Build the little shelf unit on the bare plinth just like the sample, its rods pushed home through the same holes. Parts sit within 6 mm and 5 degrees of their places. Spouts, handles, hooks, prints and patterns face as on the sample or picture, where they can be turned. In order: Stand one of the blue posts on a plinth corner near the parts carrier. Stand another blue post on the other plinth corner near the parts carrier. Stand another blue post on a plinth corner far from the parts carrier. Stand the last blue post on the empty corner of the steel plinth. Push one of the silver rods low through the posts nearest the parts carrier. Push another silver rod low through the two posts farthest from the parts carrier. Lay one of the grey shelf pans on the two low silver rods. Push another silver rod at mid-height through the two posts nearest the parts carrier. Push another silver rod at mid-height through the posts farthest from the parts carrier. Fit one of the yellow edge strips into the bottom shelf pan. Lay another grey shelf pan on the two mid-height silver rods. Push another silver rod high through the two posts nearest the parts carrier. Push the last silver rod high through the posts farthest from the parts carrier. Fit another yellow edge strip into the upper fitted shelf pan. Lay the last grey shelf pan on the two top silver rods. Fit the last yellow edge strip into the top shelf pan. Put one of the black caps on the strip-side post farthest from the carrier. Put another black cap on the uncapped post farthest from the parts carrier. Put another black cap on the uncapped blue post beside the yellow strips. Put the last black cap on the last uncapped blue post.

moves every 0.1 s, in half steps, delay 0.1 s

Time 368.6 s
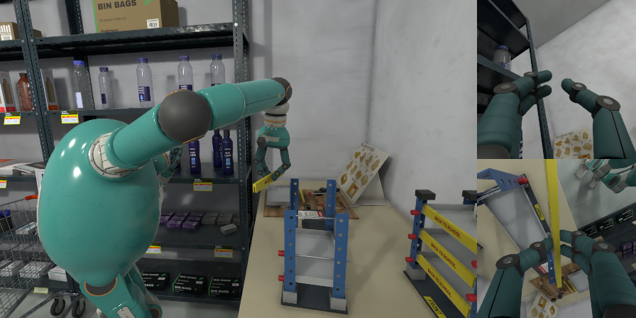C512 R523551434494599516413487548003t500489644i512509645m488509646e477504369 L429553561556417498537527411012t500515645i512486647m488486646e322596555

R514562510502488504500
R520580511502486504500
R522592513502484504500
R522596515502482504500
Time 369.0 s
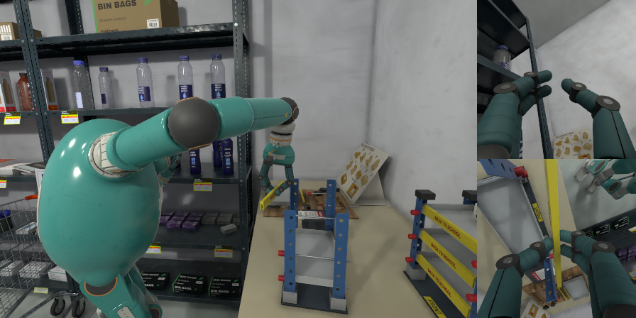C512 R527568437489598516409484539003t500489644i512509645m488509646e482509372 L429553561556417498537527411012t500515645i512486647m488486646e322596555

R522600515502480504500
R524596513502480502500t500519490i500485493m500486494e531532527
R528590509502484502500t500522488i500483492m500484493e529532529
R532580505502488502500t500524486i500481490m500482491e529536531
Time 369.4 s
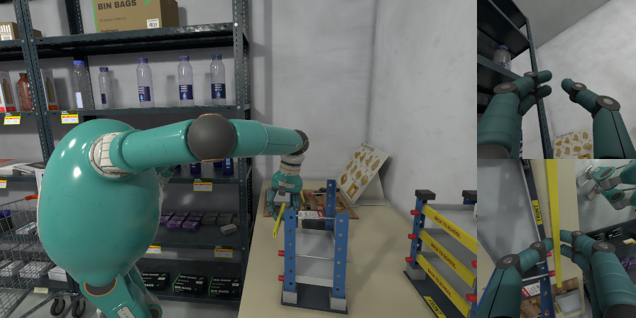C512 R532589440484597515405480525003t500489644i512509645m488509646e489517379 L429553561556417498537527411012t500515645i512486647m488486646e322596555

R536564499
R540556493500498500500t500522488i500483491m500484492
R536538491t500516492i500487494m500488495
R526526493
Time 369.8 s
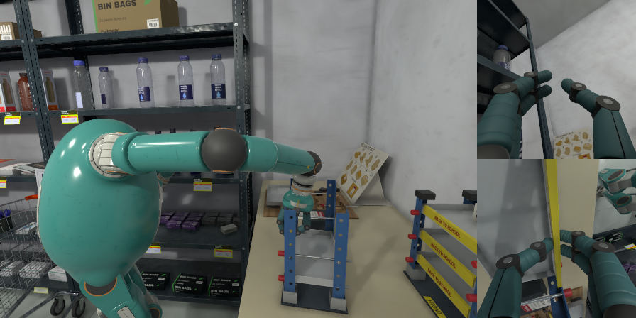C512 R539600439483597515405479522002t500489644i512509645m488509646e493523383 L429553561556417498537527411012t500515645i512486647m488486646e322596555

R514514496
Rt500517492
hold
hold
hold
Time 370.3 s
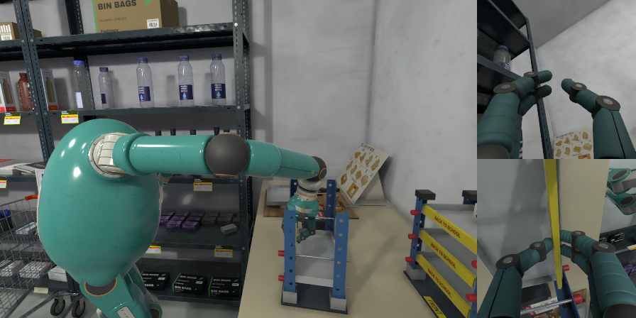C512 R541603439483597515405480522003t500489645i512509645m488509646e494525385 L429553561556417498537527411012t500515645i512486647m488486646e322596555

hold
R502498502
hold
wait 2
R492506500502500494500
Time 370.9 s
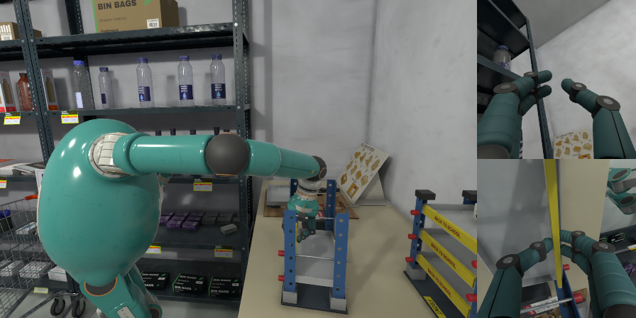C512 R542603439483597515405480522003t500489645i512509645m488509646e494525386 L429553561556417498537527411012t500515645i512486647m488486646e322596555

R482512502502500490500
R480514503502500492500
R486514502502500494500
R494512500
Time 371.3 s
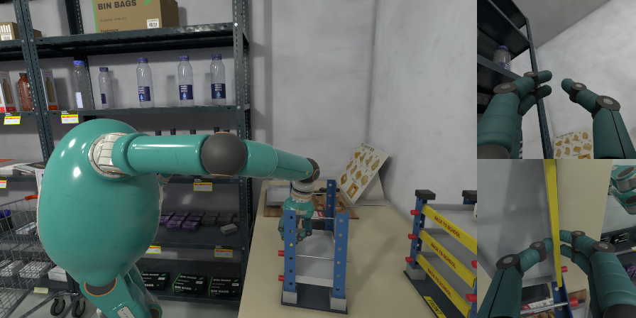C512 R539605439489598517404485522003t500489645i512509645m488509646e492525381 L429553561556417498537527411012t500515645i512486647m488486646e322596555

R498510500
R500512500
R500516500
Rt500520490i500486494m500486494
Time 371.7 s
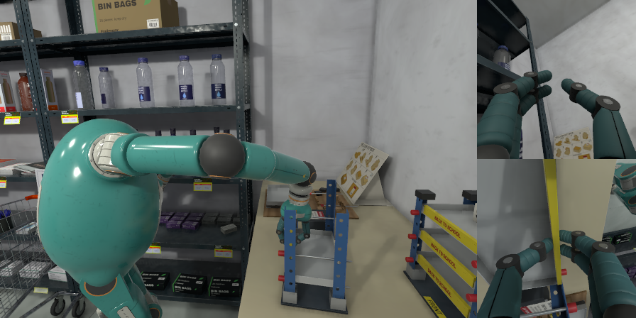C512 R538607439489598517404486522003t500489645i512509645m488509646e492525381 L429553561556417498537527411012t500515645i512486647m488486646e322596555

Rt500518490i500486494m500487494
Rt500521489i500484493m500485493
Rt500523487i500482492m500483492
R500510500t500524486i500481491m500482491
R500518500
R500528500
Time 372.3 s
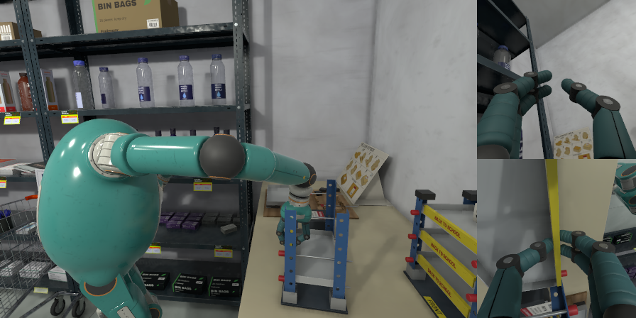C512 R538608439490598517404486522002t500490644i512509645m488509646e492526381 L429553561556417498537527411012t500515645i512486647m488486646e322596555

R500534498
R498542498
R498540496
hold
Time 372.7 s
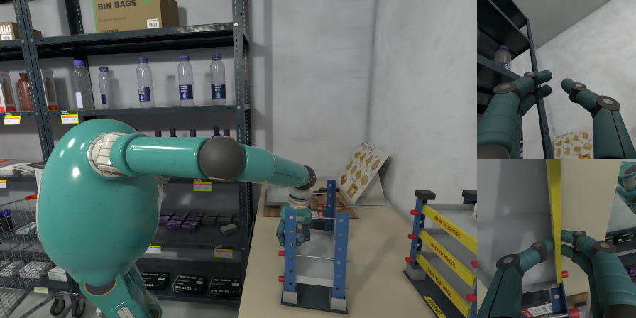C512 R539610440490598518403486522002t500491643i512510645m488510646e492527382 L428553561556417498537527411012t500515645i512486647m488486646e322596555

hold
hold
R498530496502500500500
R498534494506498500500
R498534494506498500500
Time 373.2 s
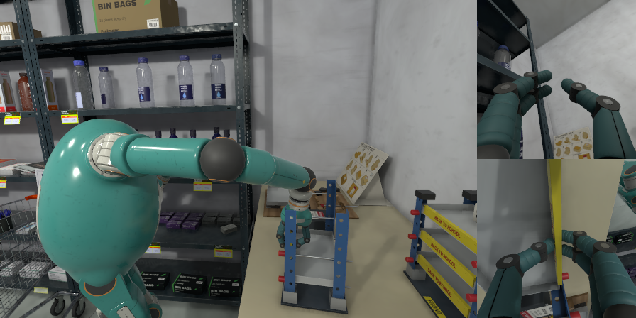C512 R539611440491598520403486522002t500491643i512510645m488511645e492528381 L428553561556417498537527411012t500515645i512486647m488486646e322596555

hold
hold
hold
R498512496t500511495i500490496m500490496
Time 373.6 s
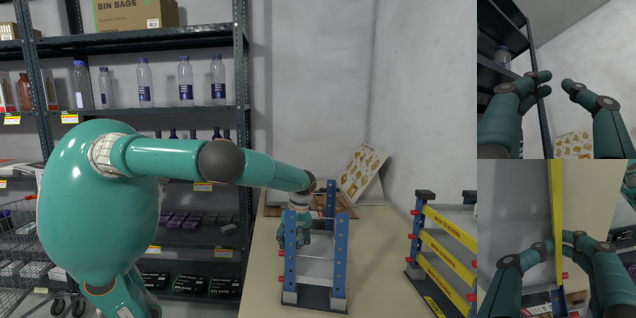C512 R539612440491597522403486521002t500491643i512510645m488511645e491528381 L428553561556417498537527411012t500515645i512486647m488486646e322596555

R498502496t500501500i500499500m500499500e500492502
R500500496t500499500i500501500m500501500
Rt500498500i500502500m500503500
Rt500498499i500502499
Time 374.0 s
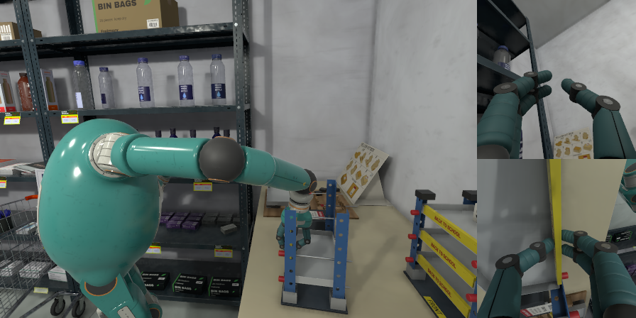C512 R539611439490597521403486521006t500489644i512512646m488513646e491527381 L429553561556417498537527411012t500515645i512486647m488486646e322596555

R500498500i500502500
R500486502i500501500
R498468504502500500500
R484452506t500498501i500502500m500502500
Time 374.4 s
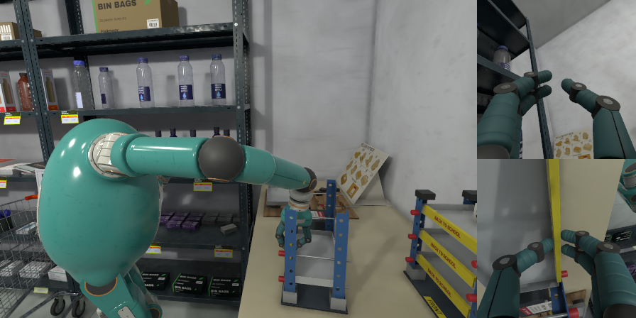C512 R539609440491597521403486521009t500488643i512513645m488514646e491526380 L429552561556417498537527411012t500515645i512486647m488486646e322596555

R466444515500500498500t500497502i500502501
R455450537500506494500t500496502i500503501m500502501
R448466561498512490500t500496502m500502501
R450484583498516486500t500497501
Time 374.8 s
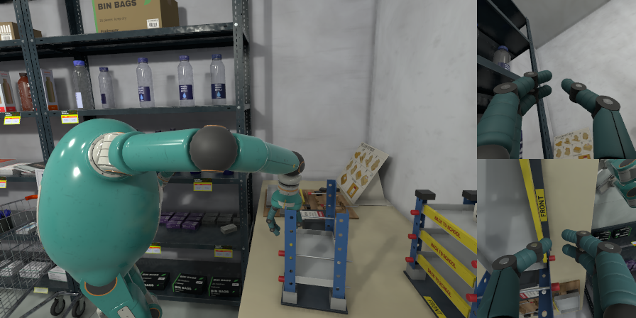C512 R530597447496598522404491525015t500484645i512516646m488516646e488519377 L429552561556417498537527411012t500515645i512486647m488486646e322596555

R456498593496518484500e523490533
R462504591496518484500
R466504583498518486500
R474502563498514490500
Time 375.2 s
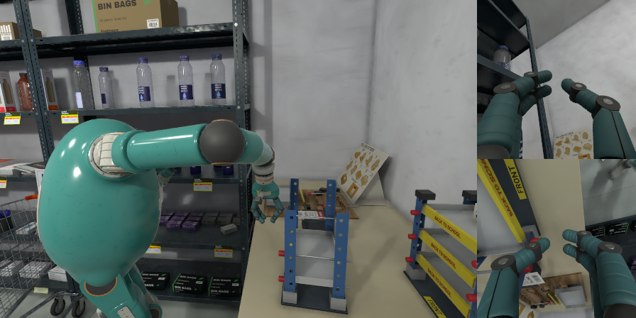C512 R521597466511598519407503537017t500482645i512516646m488517647e494519386 L429553561556417498537527411012t500515645i512486647m488486646e322596555

R481502542498510492500
R493502520
hold
hold
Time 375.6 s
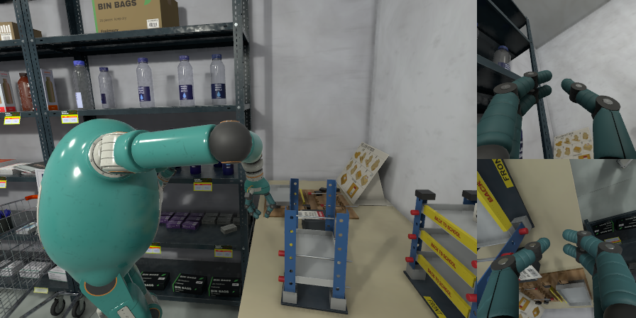C512 R519597472515597517409507541017t500482645i512516646m488517647e496519390 L429553561556417498537527411012t500515645i512486647m488486646e322596555

hold
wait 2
R498504500
hold
hold
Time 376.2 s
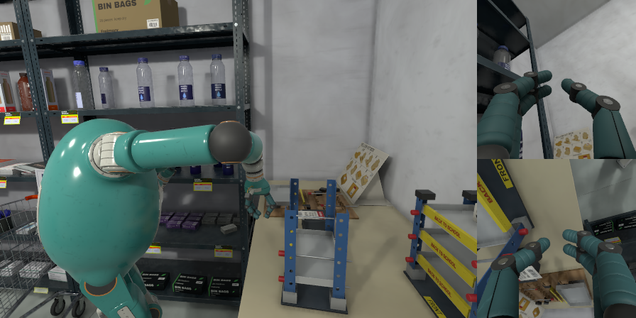C512 R519597472515597517409507541017t500482645i512516646m488517647e496520390 L429553561556417498537527411012t500515645i512486647m488486646e322596555

R500500500
hold
B500500501
B501499507
B503497518
B504494531
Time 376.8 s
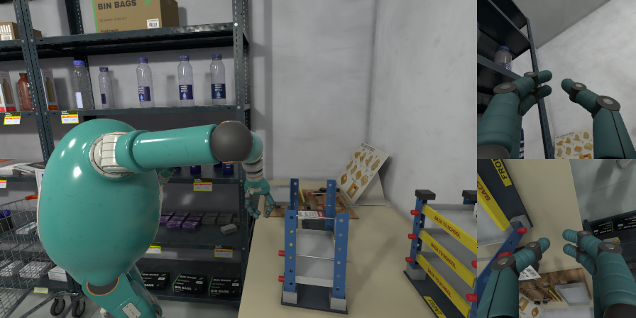C512 R519597474515597518408507539017t500482645i512516646m488517647e499520392 L427553562556417499539527412012t500515645i512486647m488486646e321596553

B506492543
B507490553
B508489562
B509488570
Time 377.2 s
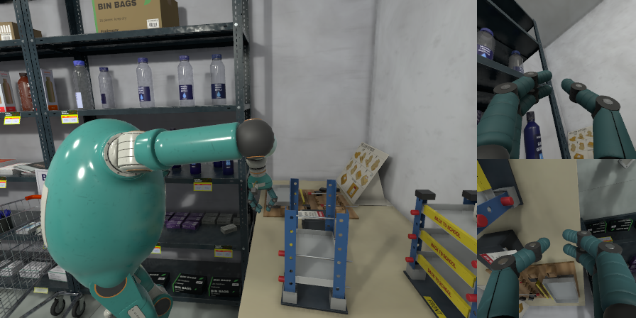C512 R522597489512597519404507527017t500482645i512516646m488517647e510520402 L420553564556417506550527418012t500515645i512486647m488486646e316596544

B510487574
B511487576
B510487575
B510487573
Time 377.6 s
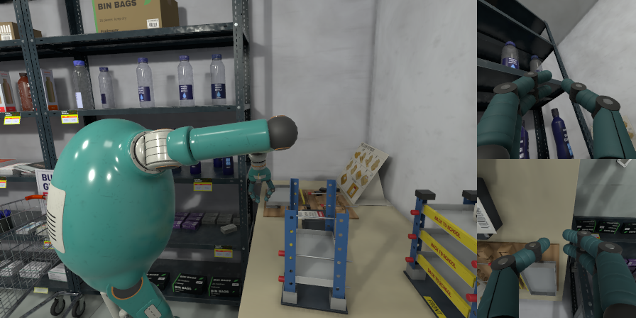C512 R521597518507597522400507502017t500482645i512516646m488517647e533520434 L404553565553417520569528433012t500515645i512486647m488486646e308596518

B509488568
B508490560
B507491551
B505493541
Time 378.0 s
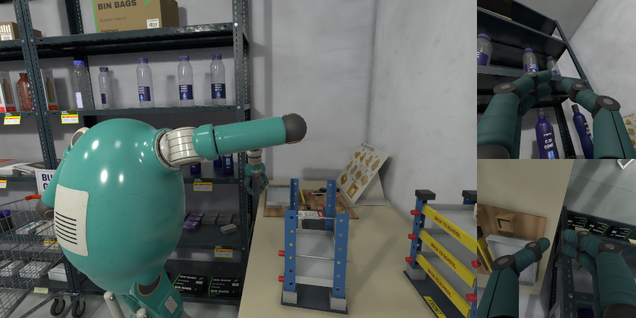C512 R516597539503597523402507484017t500482645i512516646m488517647e543520459 L392553563548417529580527447012t500515645i512486647m488486646e307596499

R500500500 B504495530
B502497516
hold
hold
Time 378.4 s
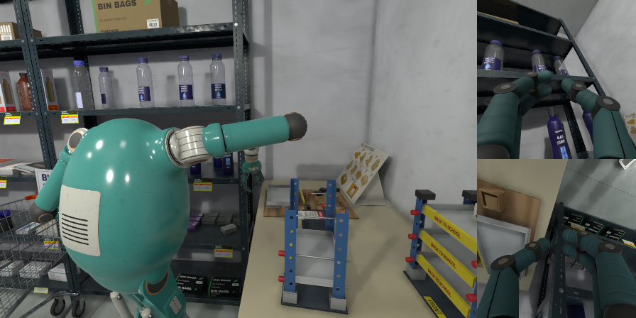C512 R514597546501597523403507478017t500482645i512516646m488517647e545520467 L388553562546417532583527451012t500515645i512486647m488486646e307596493

hold
hold
hold
R506504514500502498500t500501499m500499499
R513508530502506494500t500506498i500496499m500495498
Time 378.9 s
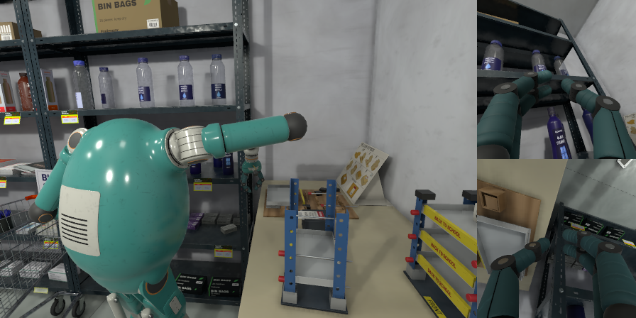C512 R514597545502597523403507478017t500482645i512516646m488517647e545520468 L388553562546417532583527451012t500515645i512486647m488486646e307596493

R521514549502510490500t500502500i500499500m500498500
R528520567502512486500t500507498i500495499m500495499
R532524579502514484500t500512495i500491497m500491497
R534524583504514484500t500501500i500499500m500499500
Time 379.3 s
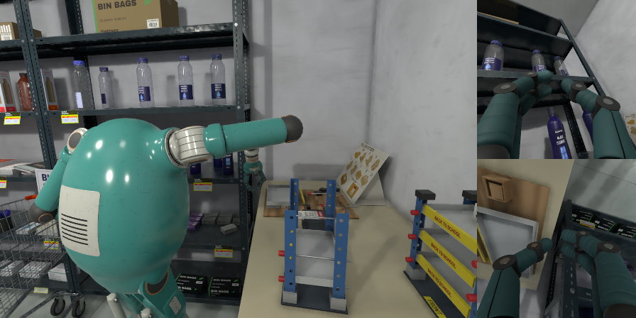C512 R519601558511597524402515486008t500487644i512513646m488513646e542524480 L388553562546417532583527451012t500515645i512486647m488486646e307596493

R536524583504514484500t500495502i500503501m500503501
R536526583504516484500e460520575
R536526585504516482500t500495502
R536524585504514482500i500501501m500502501
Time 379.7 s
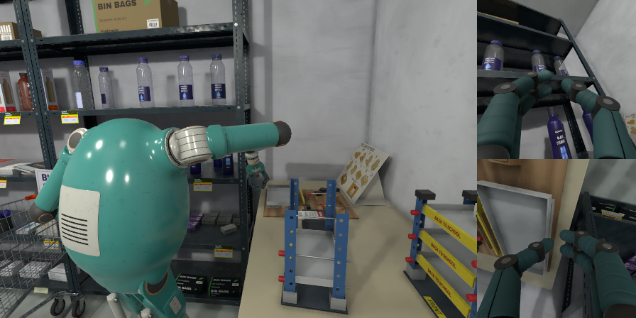C512 R526606574523594523403525496009t500487644i512513646m488513646e536528492 L388553562546417532583527451012t500515645i512486647m488486646e307596493

R534524579504514484500
R530520571504512486500
R521514553504510488500
R515510536502506492500
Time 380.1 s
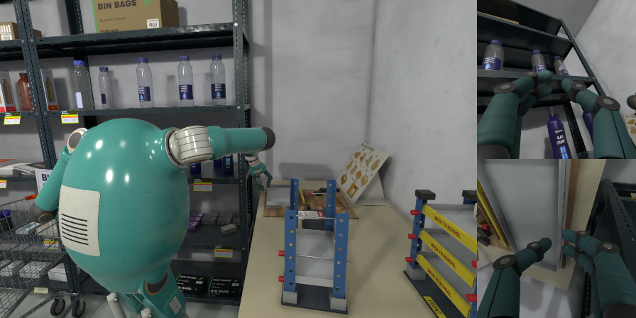C512 R534611592537590522407537507012t500485645i512515647m488515647e521536509 L388553562546417532583527451012t500515645i512486647m488486646e307596493

R508506518
hold
hold
hold
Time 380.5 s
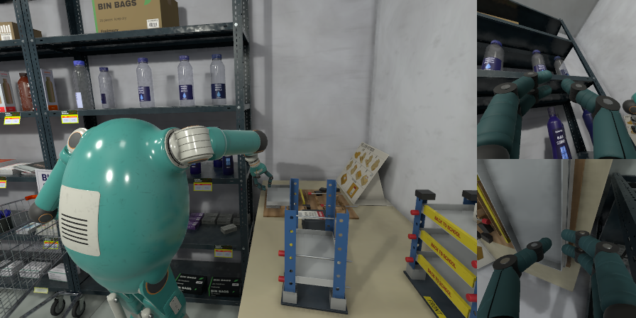C512 R535612596540589522408539509012t500485645i512515647m488515647e518538511 L388553562546417532583527451012t500515645i512486647m488486646e307596493

R504514500502502498500
R508526502502504498500
R506534502
R502530502
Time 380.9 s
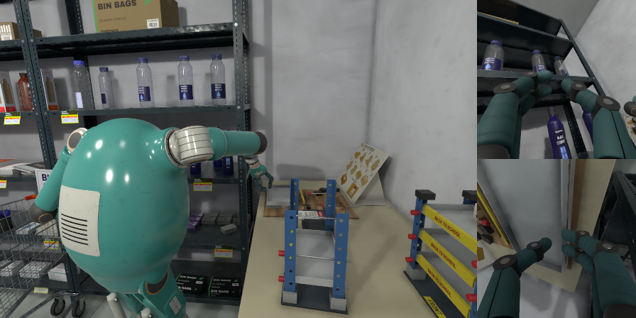C512 R536616596541589522409539511012t500485645i512514647m488515647e517541512 L388553562546417532583527451012t500515645i512486647m488486646e307596493

R500528500
R500524500
R498516500
hold
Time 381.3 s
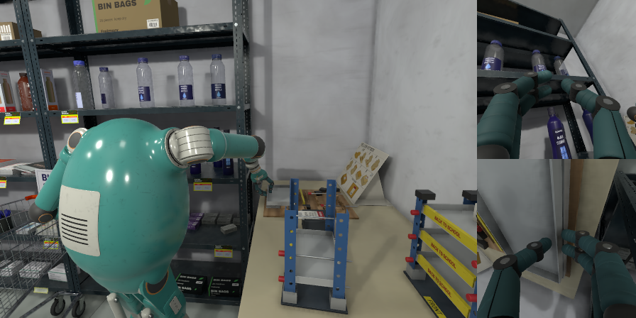C512 R536621596541589522409539511012t500485645i512514647m488515647e515544513 L388553562546417532583527451012t500515645i512486647m488486646e307596493

hold
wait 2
Rt500504500i500495500m500495500
hold
Rt500505500i500499500m500495500
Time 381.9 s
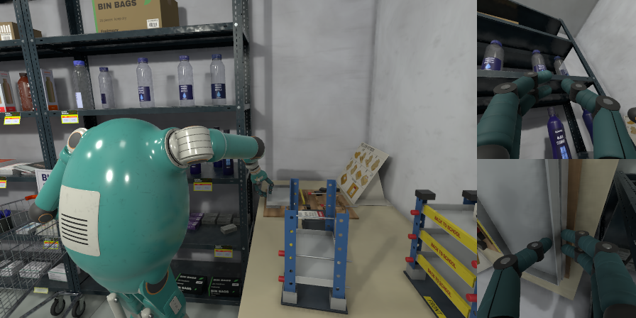C512 R536622596541589522409539511010t500486645i512513647m488513647e515544513 L388553562546417532583527451012t500515645i512486647m488486646e307596493

Rt500505500i500501499m500495500
Rt500504500m500495500
Rt500505500m500495500
Rt500504498i500495499m500496498
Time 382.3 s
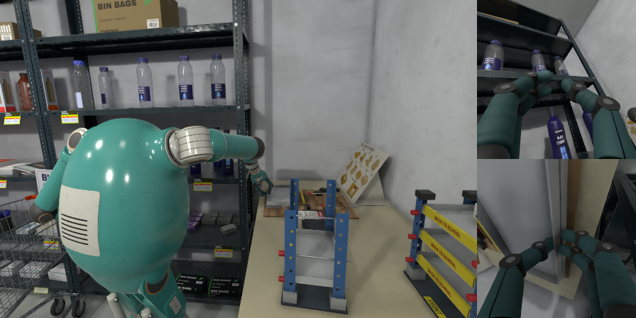C512 R536622596541589522409539511003t500491646i512514646m488508647e515544512 L388553562546417532583527451012t500515645i512486647m488486646e307596493

Rt500514493i500488496m500488494
Rt500522486i500481492m500481489
Rt500524484i500481491m500479488
Rt500524485i500482492m500479489
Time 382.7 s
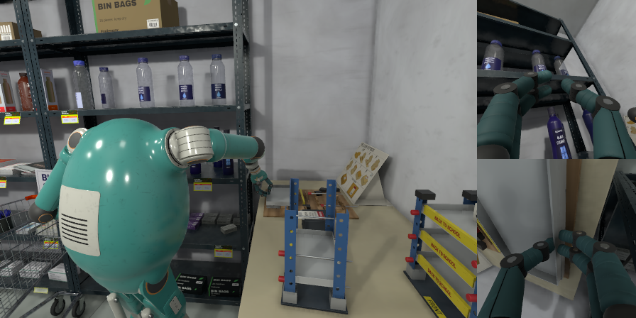C512 R536622596541589522409539511000t500493644i512510645m488507646e515544513 L388553562546417532583527451012t500515645i512486647m488486646e307596493

R502498500
hold
hold
hold
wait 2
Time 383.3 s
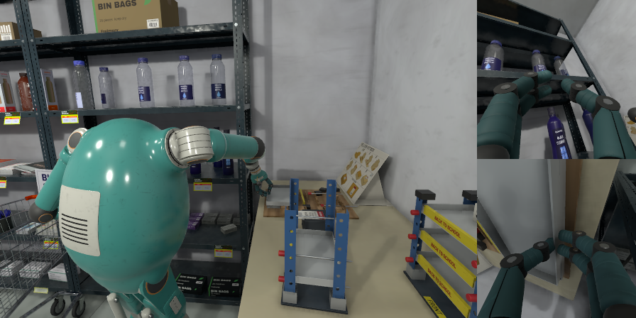C512 R536622596540589522409539511000t500493644i512510645m488507646e515544512 L388553562546417532583527451012t500515645i512486647m488486646e307596493

R500496500
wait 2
R498488500500500490500
R498480500498500482500
R498470500498500486500
R496464500e504472504
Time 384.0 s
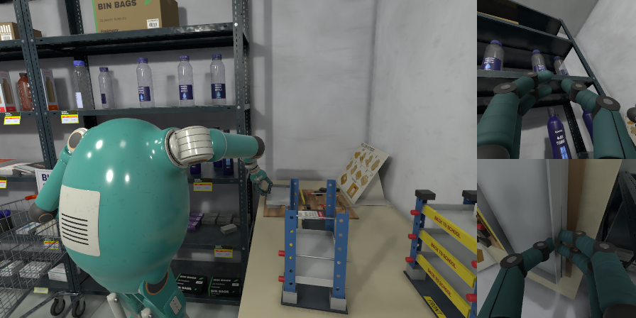C512 R536619596547586521412545511000t500492645i512510645m488507646e515542513 L388553562546417532583527451012t500515645i512486647m488486646e307596493

R500464500500502496500
R498468498
R496480498
hold
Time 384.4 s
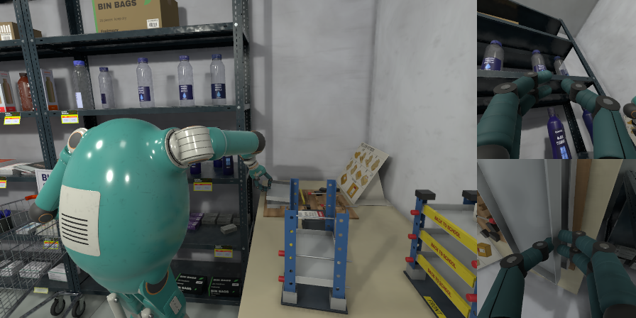C512 R536613596547586521412546512000t500492646i512510645m488507646e516538513 L388553562546417532583527451012t500515645i512486647m488486646e307596493

R500496500498500496500
Ri500484493
hold
R498494498500498496500
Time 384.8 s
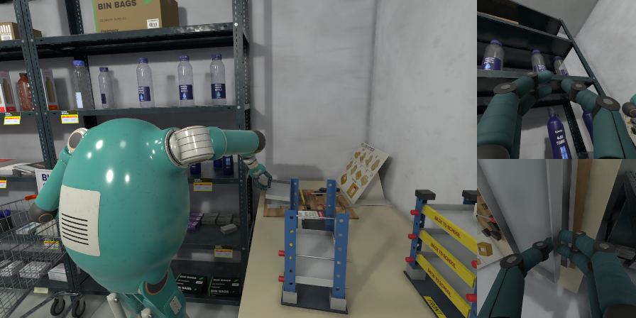C512 R536612596548585520412546511000t500492646i512510645m488507646e516538513 L388553562546417532583527451012t500515645i512486647m488486646e307596493

R498484492500494494500
R498466482500492494500
R497444470500486494500
R495428462500480494500
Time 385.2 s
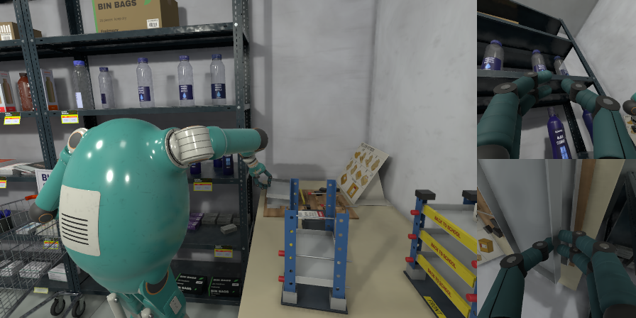C512 R536608593548585523412548507000t500492646i512510645m488507646e522532508 L388553562546417532583527451012t500515645i512486647m488486646e307596493

R497416456500478494500
R495412452500476494500
R495410450498474494500e540434435
R495408452498474494500t500526483e534436433
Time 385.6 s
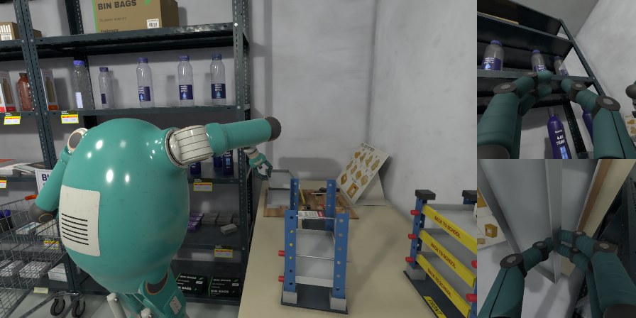C512 R535590584546583532414550493000t500492646i512510645m488507646e533519495 L388553562546417532583527451012t500515645i512486647m488486646e307596493

R495408454500476494500e528444431
R495410452500476494500e524448429
R495408452500474494500e520450427
R495412454500474494500e516458430
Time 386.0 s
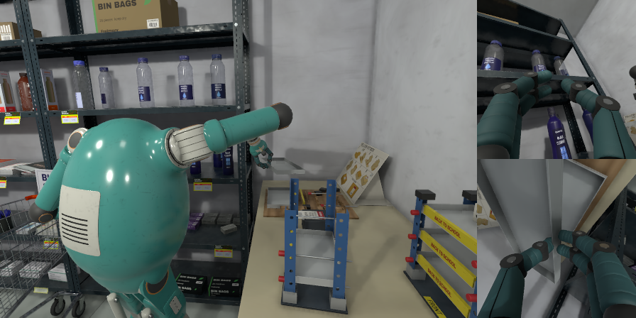C512 R535571574541582540418552477000t500492646i512510645m488507646e539508479 L388553562546417532583527451012t500515645i512486647m488486646e307596493

R495414456502476494500e510462434
R497420460502478494500e508470436
R497440470500484494500e505480454
R497460480500490496500e501486472
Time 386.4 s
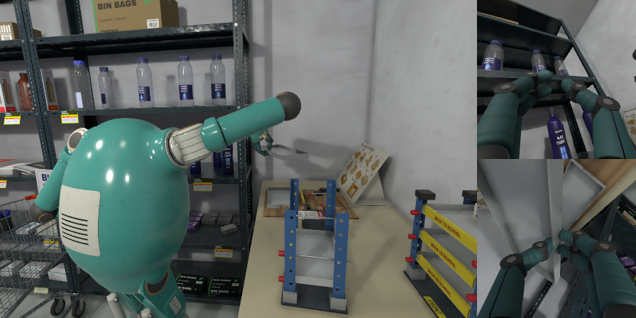C512 R534556566535581547424554464000t500492646i512510645m488507646e541502468 L388553562546417532583527451012t500515645i512486647m488486646e307596493

R498478492e502492482
Re500496494
hold
R498498500502500496500
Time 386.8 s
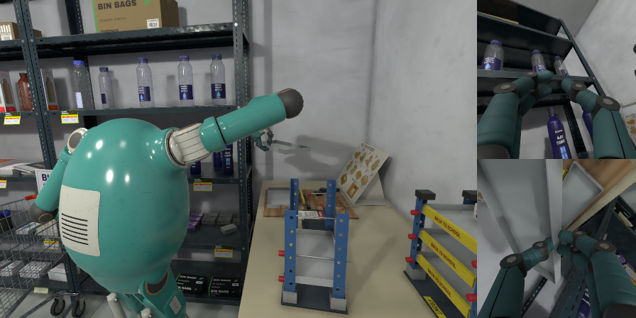C512 R534551563534581548426554461000t500492646i512510645m488507646e541501465 L388553562546417532583527451012t500515645i512486647m488486646e307596493

hold
hold
B500500499
B498500493
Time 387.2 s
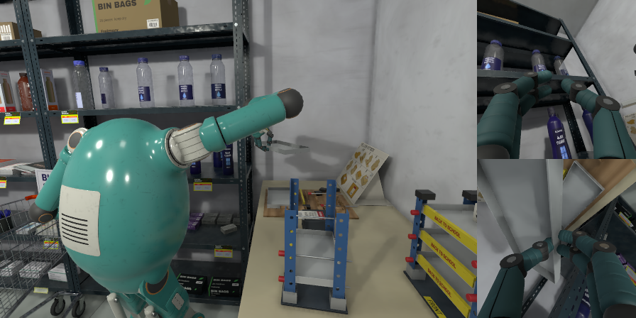C512 R534551563534581549426555461000t500492646i512510645m488507646e541501465 L388553562546417532583527451012t500515645i512486647m488486646e307596493

B493501483
R500494496 B488501470
B484501457
B481502447
